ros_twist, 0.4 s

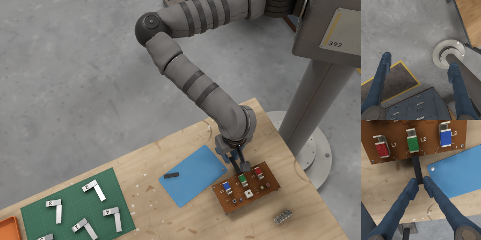R 431 -263 901, 0 0 -100, 67 -75 0, 11. L 351 531 1147, 0 0 -100, 0 -100 0, 124. Camera 816 -235 1925, -41 -19 -89, -30 95 -7

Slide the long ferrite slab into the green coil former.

right_twist: {linear: {x: 0.003, y: 0.004, z: 0.001}, angular: {x: -0.01, y: -0.01, z: -0.03}}
right_gripper: {position: 0.000}
left_twist: {linear: {x: 0.000, y: 0.000, z: 0.000}, angular: {x: 0.00, y: 0.00, z: 0.00}}
left_gripper: {position: 0.124}
